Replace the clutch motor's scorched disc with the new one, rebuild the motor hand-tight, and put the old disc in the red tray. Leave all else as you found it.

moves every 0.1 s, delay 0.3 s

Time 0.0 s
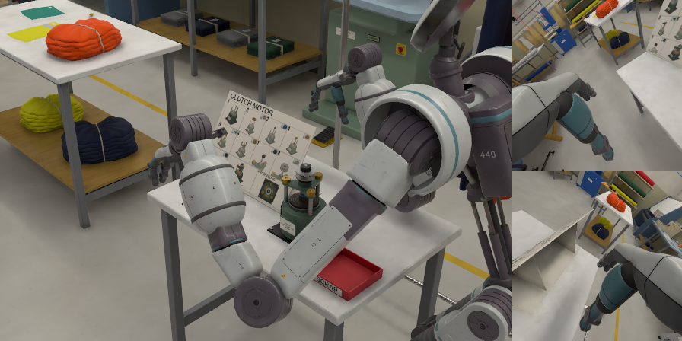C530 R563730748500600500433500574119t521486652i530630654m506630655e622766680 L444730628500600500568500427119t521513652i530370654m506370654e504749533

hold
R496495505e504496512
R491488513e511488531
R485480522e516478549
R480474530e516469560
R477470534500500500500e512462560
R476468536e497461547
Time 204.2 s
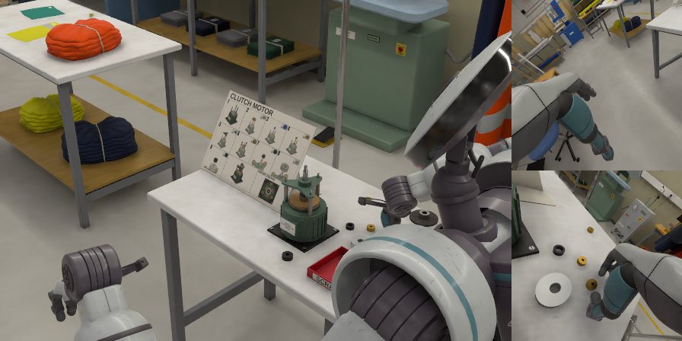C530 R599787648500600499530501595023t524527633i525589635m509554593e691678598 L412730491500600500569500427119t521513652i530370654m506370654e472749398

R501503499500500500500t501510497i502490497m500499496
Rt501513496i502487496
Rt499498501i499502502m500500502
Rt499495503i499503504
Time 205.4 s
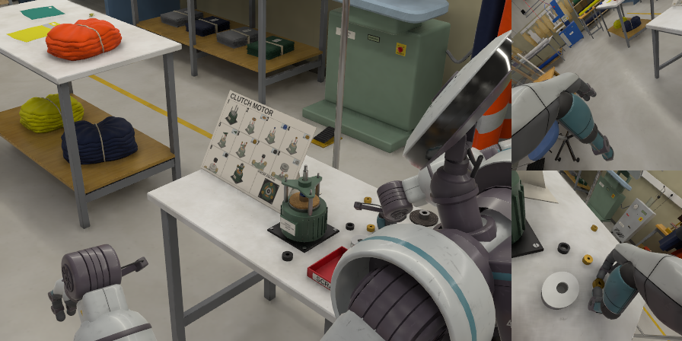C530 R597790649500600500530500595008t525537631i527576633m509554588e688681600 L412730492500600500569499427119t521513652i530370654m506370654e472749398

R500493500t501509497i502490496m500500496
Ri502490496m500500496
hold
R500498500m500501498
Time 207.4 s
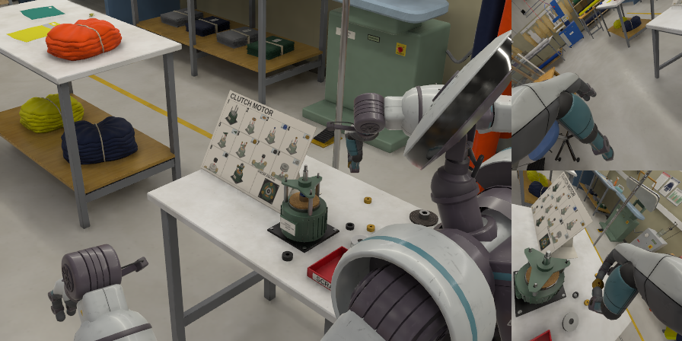C530 R567729656500600499506501600007t525537632i527575635m509555579e681668605 L412730492500600500569499427119t521513652i530370654m506370654e472749398

R440500514501494501500e448503513
R442502514501495501500e447501511
R452514512501496501500
R465529509501497501500
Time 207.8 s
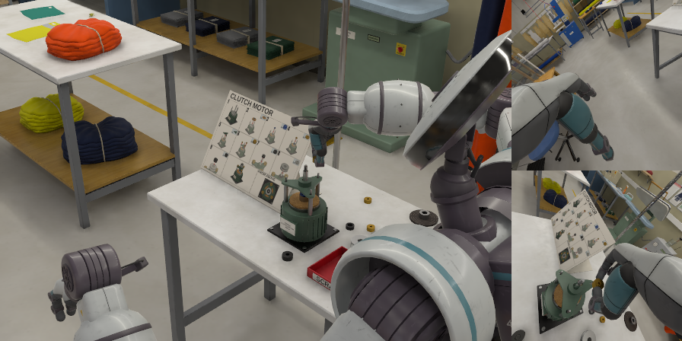C530 R542728662501600499498501600007t525537632i527575635m509555579e659670614 L412730492500600499569499427119t521513652i530370654m506370654e472749398

R483536505
R495534502501499501500
R502523500
hold
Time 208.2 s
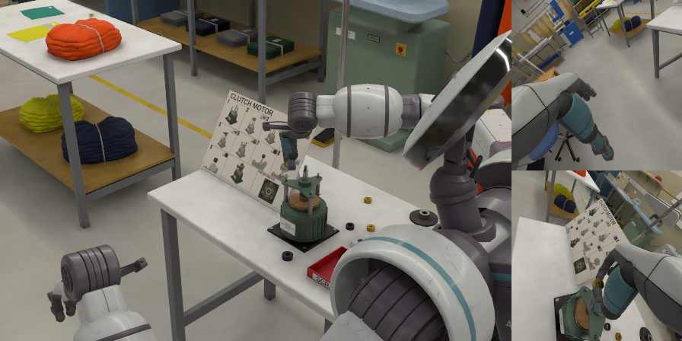C530 R523735667501600499492501600008t525537633i527575635m509555579e640673617 L411730491500600500569499427119t521513652i530370654m506370654e472749398

hold
hold
hold
hold
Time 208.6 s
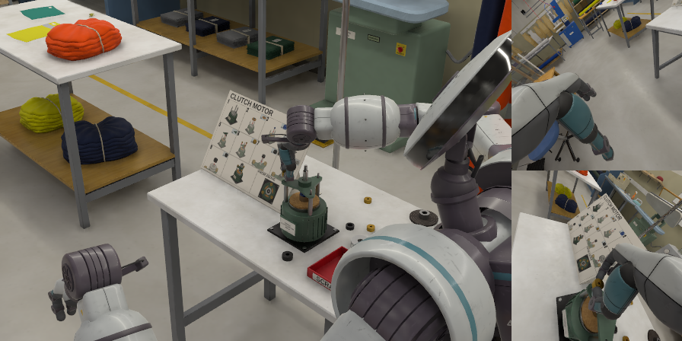C530 R523743667500600500492500600008t525537633i527575635m509555579e638677617 L412730492500600500569500427119t521513652i530370654m506370654e472749398

R500503499
R500506498e499499500
R500507498
R499505500
R500505500
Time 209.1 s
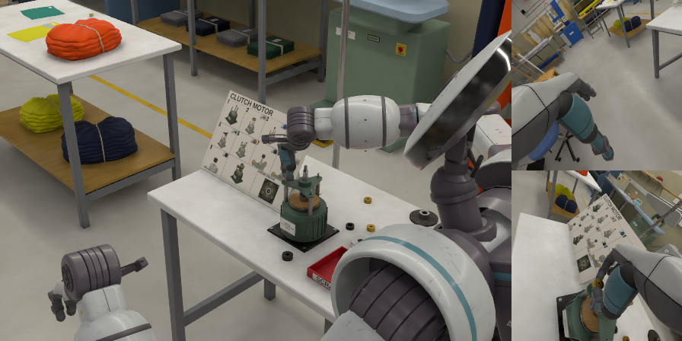C530 R523743667500600500492500600008t525537633i527575635m509555579e639677617 L412730492500600500569500427119t521513652i530370654m506370654e472749398

hold
hold
hold
R500502500
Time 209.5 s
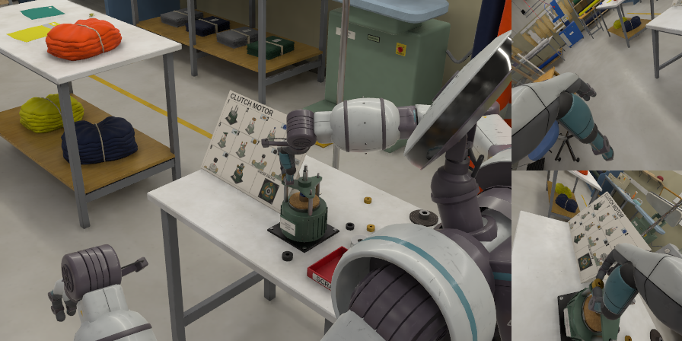C530 R523746666500600500492500600008t525537633i527575635m509555579e638677616 L412730492500600500569500427119t521513652i530370654m506370654e472749398

R500505500
R500506500
R500504500500504500500
R500504499500522500500
